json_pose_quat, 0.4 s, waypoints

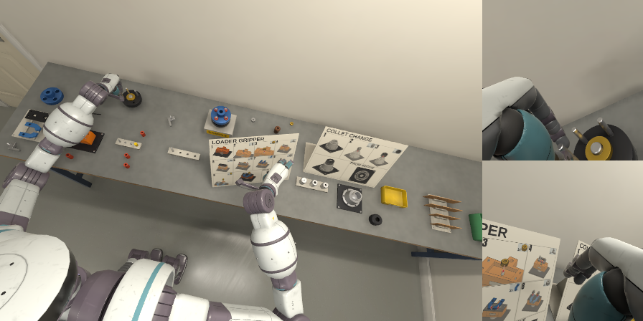R 568 -517 246, 30 -17 -94, 81 -48 35, 119, tips 21 -14 152, 30 130 154, 6 130 155. L 866 344 118, 18 10 -98, -95 -24 -20, 0, tips 21 -45 153, 24 -70 155, 9 -55 79. Base. Camera 231 -329 1169, 37 -3 -93, 20 -97 11
{"right": {"position": [0.568, -0.517, 0.246], "rotation": [0.150, 0.855, 0.489, 0.090], "gripper": 0.119, "thumb": [0.021, -0.014, 0.152], "index": [0.030, 0.130, 0.154], "middle": [0.006, 0.130, 0.155]}, "left": {"position": [0.866, 0.344, 0.118], "rotation": [0.098, -0.786, 0.609, -0.041], "gripper": 0.000, "thumb": [0.021, -0.045, 0.153], "index": [0.024, -0.070, 0.155], "middle": [0.009, -0.055, 0.079]}, "base": [0.000, 0.000, 0.000]}

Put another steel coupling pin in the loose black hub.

{"right": {"rotation": [0.151, 0.853, 0.491, 0.092], "thumb": [0.021, -0.013, 0.152]}, "left": {"position": [0.865, 0.343, 0.113], "rotation": [0.100, -0.786, 0.609, -0.042], "thumb": [0.022, -0.054, 0.150], "index": [0.025, -0.062, 0.152], "middle": [0.009, -0.055, 0.080]}}
